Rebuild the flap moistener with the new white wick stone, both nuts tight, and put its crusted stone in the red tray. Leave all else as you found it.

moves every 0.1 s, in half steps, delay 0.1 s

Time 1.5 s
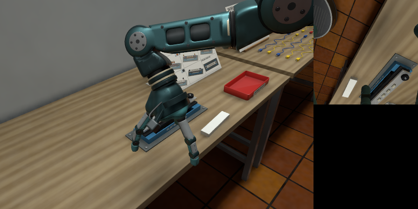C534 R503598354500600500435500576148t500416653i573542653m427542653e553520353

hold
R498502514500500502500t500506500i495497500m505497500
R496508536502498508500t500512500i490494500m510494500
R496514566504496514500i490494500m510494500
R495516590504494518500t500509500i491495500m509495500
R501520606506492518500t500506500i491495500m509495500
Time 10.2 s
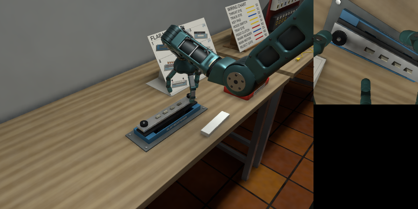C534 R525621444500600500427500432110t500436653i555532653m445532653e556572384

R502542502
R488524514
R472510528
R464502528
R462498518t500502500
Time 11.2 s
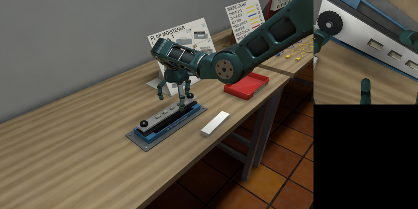C534 R514629449500600500427500431112t500434652i555532653m445532653e548565389

R516500464
R528502470
R532500480t500498500
R532500494t500496500
R528500506t500494500
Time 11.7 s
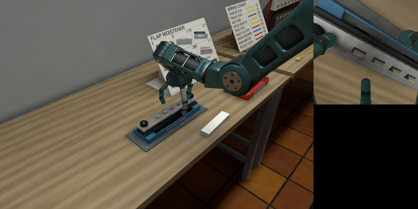C534 R518628441500600500428500431106t500443653i555532653m445532653e552570383

R520500518t500492500
R514500528t500490500
R502500536t500489500
R488498540t500488499
R472496536t500492499
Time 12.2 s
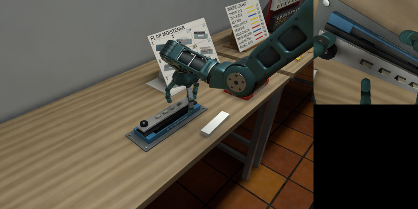C534 R523629445501600500426500433111t500434653i555532653m445532653e554569386

R466500522t500499499
R466500504t500503500
R470498490t500505501
R480496480t500508501
R490498474t500510501
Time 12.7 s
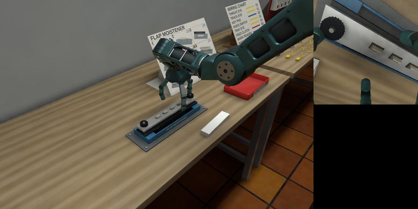C534 R515628449500600500427500431117t500427651i555532653m445532653e549565389

R500500466t500513501
R514500460t500512501
R528502462t500508501
R536502474
R534498494t500499500
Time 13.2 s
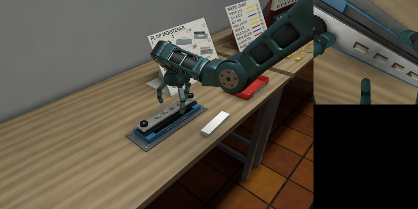C534 R516628441500600500428500431106t500443653i555532653m445532653e552570383

R528500508t500496500
R520502520t500494500
R510500526t500491500
R500500532t500488500
R490498538t500487499
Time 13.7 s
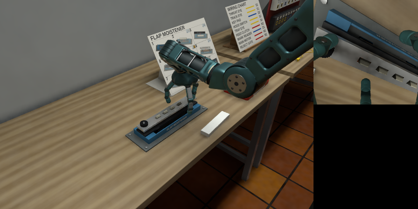C534 R523628443501600499426500432105t500445653i555532653m445532653e554571385

R486498536t500488499
Rt500496499
R490502504t500501500
Rt500502500
Rt500504501
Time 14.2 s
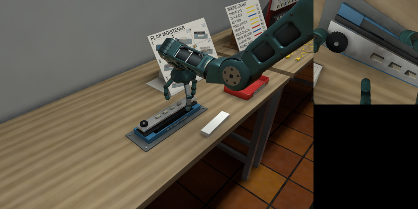C534 R521629448500600500427500432114t500430652i555532653m445532653e553568387

R490498502t500506501
R478500510t500508501
R468500506t500509501
R468500494t500511501
R474500480t500512501
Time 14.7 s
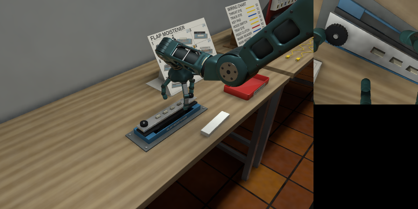C534 R517628450500600500427500432115t500430652i555532653m445532653e549565389

R486500470t500513501
R500500464t500511500
R514500464
R526500470
R526500484t500496500
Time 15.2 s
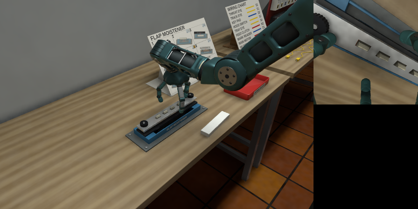C534 R516628442500600500428500431105t500444652i555532653m445532653e551569384

R526502496t500494501
R526502506t500492501
R522500518t500491500
R514500528t500489500
R502498536t500488499
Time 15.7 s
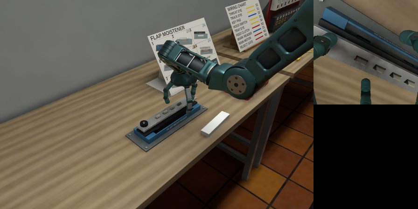C534 R522628442500600500427500432106t500443653i555532653m445532653e555571384

R488498540t500488499
R474498536
R466500522t500500499
R466500504t500503500
R472498490t500505500
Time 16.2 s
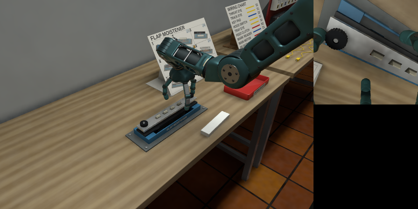C534 R518628449500600500427500432115t500428651i555532653m445532653e550566389

R482498480t500507501
R490500474t500510501
R500500466t500512501
R512500460t500512501
R528502462t500508501
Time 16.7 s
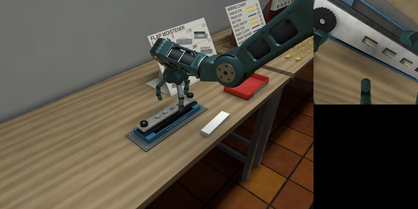C534 R513628447499600501429500430112t500434652i555532653m445532653e549567387

R538502472
R534498494t500499500
R528502508t500496500
R520502520t500494500
R510500526t500491500
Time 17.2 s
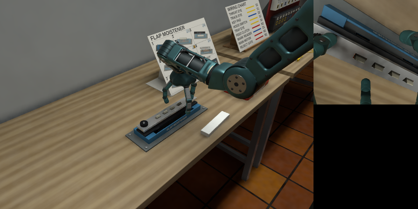C534 R521628441500600500427500431105t500445653i555532653m445532653e555572383

R500500534t500489500
R488498538t500488499
R474498540t500490499
R464500530
R462500508t500502500
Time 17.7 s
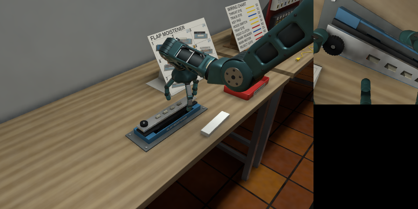C534 R521628449500600500426500433115t500430652i555532653m445532653e551567389

R468498490t500504501
R480498478t500506501
R490498472t500509501
R502500466t500512501
R514502462t500511501
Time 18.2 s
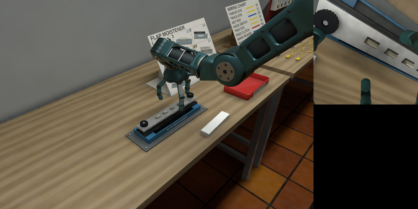C534 R514627448499600501428500431115t500429652i555532653m445532653e549566388

R528502464t500508501
R538502472t500502500
R536498492t500498500
R530502508t500496500
R520502520t500494500
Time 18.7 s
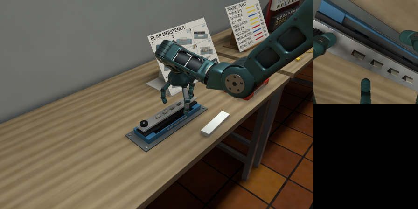C534 R520627441500600500427500431106t500443653i555532653m445532653e555572383

R510502526t500492500
R498500532t500490500
R490498538t500489499
R484498534t500491499
R486500518t500498499
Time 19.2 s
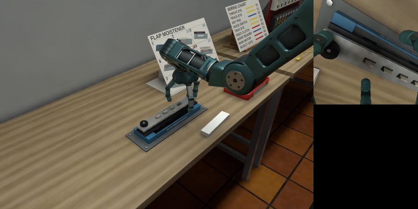C534 R523627447501600500426500433113t500432652i555532653m445532653e553569387

Rt500501500
R496498496t500503500
Rt500504501
Rt500506501
R492500502t500508501
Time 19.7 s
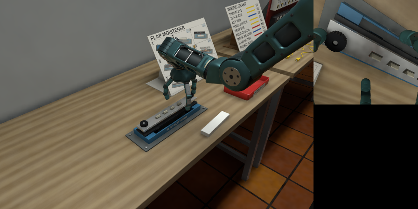C534 R521627448500600500427500432115t500430652i555532653m445532653e553569387

R480502508t500509501
R470500506t500510501
R466500498t500511501
R472500486t500512501
R480500474t500512501
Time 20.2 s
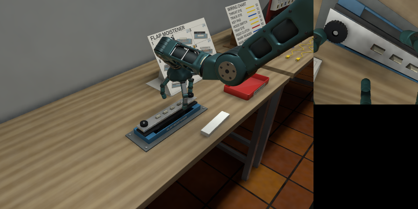C534 R516627450500600500427500431113t500432652i555532653m445532653e549565389

R494500466t500511500
R508500464
R520502466
R524500478t500496500
R526500490t500493500
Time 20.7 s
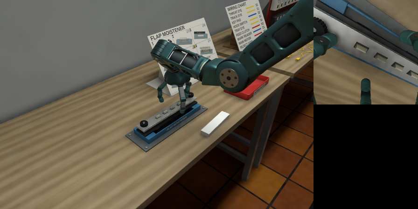C534 R516627442500600500427500431105t500444652i555532653m445532653e552570384

R526500502
R524500512t500492500
R518500524t500491500
R508500532t500489500
R496500538t500489500
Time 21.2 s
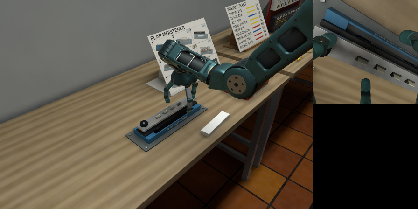C534 R522628442501600499427500432106t500442653i555532653m445532653e555571384

R494498544t500490499
R504498540
R520498530t500501500
R530498526t500505501
R532496524t500511501i496498500m504498500
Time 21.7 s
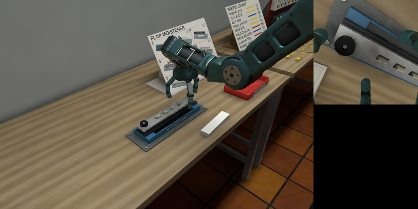C534 R525627452500600500427500432113t500432652i555532653m445532653e555568389

R528496522t500514500i491495500m509495500
R518498518i490494500m510494500
Rt500507500i490494500m510494500
Rt500504500i490494500m510494500
Rt500504500i490494500m510494500
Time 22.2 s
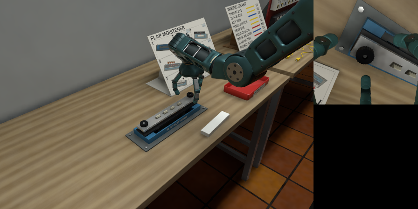C534 R530627456500600500427500431089t500446653i546526653m454526653e557568391

Rt500505500i490494500m510494500
Rt500509500i489494500m511494500
Rt500512500i489494500m511494500
Rt500512500i489494500m511494500
Rt500512500i489494500m511494500
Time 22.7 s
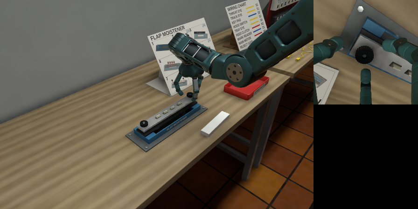C534 R530627456500600500427500431059t500456653i531518653m469518653e557568391

Rt500513500i489493500m511493500
Rt500513500i490494500m510494500
Rt500513499i494497499m506497499
Rt500505500
Rt500501498i494497496m507496496
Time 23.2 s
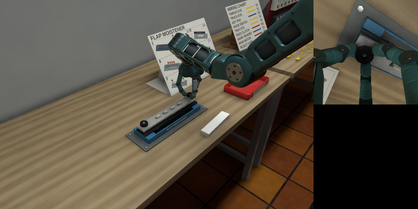C534 R530627456500600500427500431027t500476653i517510653m482511654e557568391

Rt500504497i489494494m512493494
Rt500508496i485492492m515491492
Ri487492493
hold
hold
R502498502500458500500t500506497i489494494m512493493
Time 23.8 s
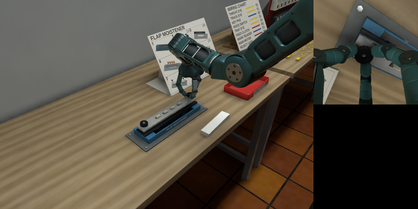C534 R530627456500600500427500431024t500477652i516509652m483510653e557568391

R502500502500416500500t500507497i488493494m514492493
R502500500500400500500
R500498500500398500500m513492493
R500500502500398502500
R500498502500404502500
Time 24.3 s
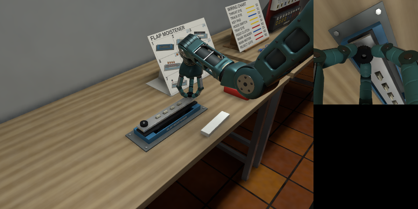C534 R530627456501600499496499400024t500476651i516509652m483510652e566575383

R500482502502440502500
R496470496502478502500
R488474472
R482488444t500506498i490494495m511493495
R475498418t500504498i493495496m509494496
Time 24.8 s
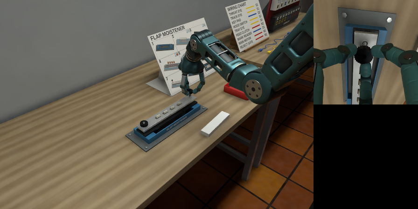C534 R528622452500600500532500405024t500476651i516509652m483510652e569578379

R469504402m509494496
R467510394t500505498i492495496m509494495
R467516396t500507497i491494495m511493494
R469526400t500508497i490493495m512492494
R469534402i489493495m512492494
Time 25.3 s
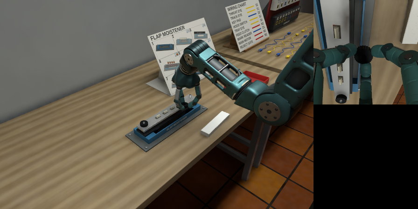C534 R521624428500600501532501405024t500476651i516509652m483510652e572582366

R469538402t500506498i491494496m510493495
R471538406t500505499i493495497m508494496
R477542424i493495496m508494496
R482546448t500506498i492494496m509493496
R490546474t500505498i493494496m508494496
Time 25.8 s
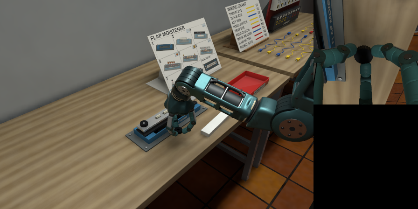C534 R513635402500600500532500405024t500476652i516509652m483510652e577585355

R498544492t500504498i495496497m506495497
R500528498t500501500i498499499m502498499
R500510500t500499500i501500500m500500499
Rt500498500m499501500
Rt500498500i501501500m499501500
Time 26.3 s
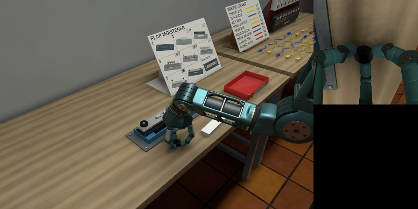C534 R512643400500600500532500405026t500475652i517510652m482510653e577585355

Rt500497500i502501500m498501500
Rt500495500i506504500m494503500
Rt500494500i509505500m492505500
Rt500496500
Rt500500501i505503500
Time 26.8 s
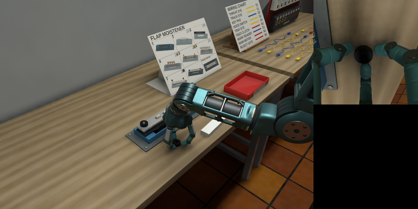C534 R512643400500600500532500405041t500468652i523513652m476514653e577585355

hold
hold
R500474500
R500444500
R498424500
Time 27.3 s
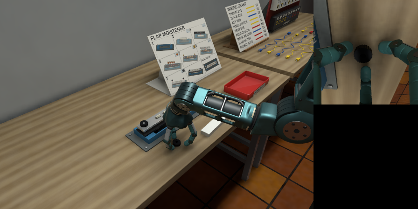C534 R512639400500600500532500405045t500469653i527515652m473516653e577585355

R492418500500504498500t500498500i502501500m498501500
R468430500500514498500t500492500i507504500m493504500
R444452502500526500500t500487500i512507500m489506500
R422474501498536500500t500483500i515509500m485508500
R410486501498540498500t500482500i516509500m484509500
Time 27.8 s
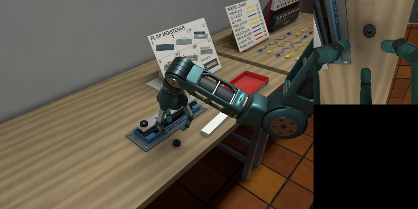C534 R506622400500600500522500402058t500462653i532519652m468519653e568583358

R416490499500540498500t500482500i516509500m483510500
R430492499502534500500t500485500i513508500m486508500
R460496500500520500500
hold
hold
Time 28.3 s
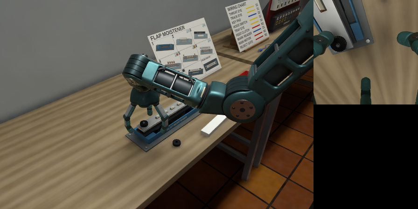C534 R487620400501600500490500400108t500437653i554531653m446531653e547574363

hold
R498518502
R498534504502500502500
R498540504
R496536502
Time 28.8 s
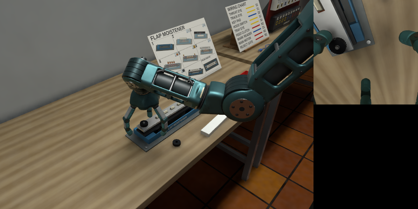C534 R487625401500600500490500400110t500436653i554531653m445532653e548574363

R480522502
R462508500
R456500496
R460500490
R470500480t500504500
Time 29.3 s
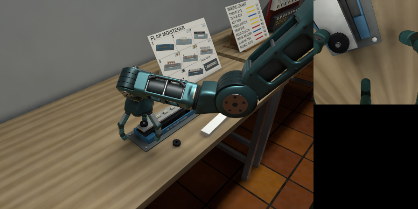C534 R479629401500600500490500400112t500433653i554531653m445532653e540570364

R484498472
R498498470t500504500
R510500472
R522500478t500504500
R534500486
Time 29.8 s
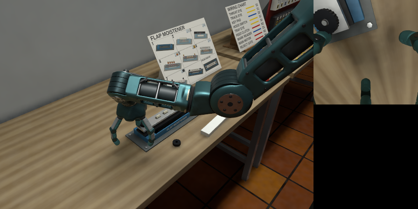C534 R476628394499600501491501400109t500437653i554531653m445532653e541571360

R542502496t500501499
R540502506
R530500518t500494500
R520500526t500492500
R506500532t500489500
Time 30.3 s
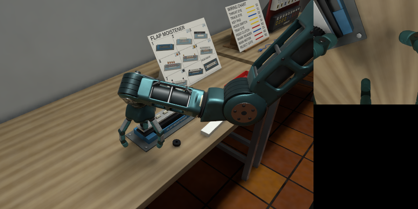C534 R484628393499600500491500400103t500446652i554531653m445532653e547574360

R494500536t500486500
R478500534t500484500
R464498526t500484499
R456498510
R464500496t500499499
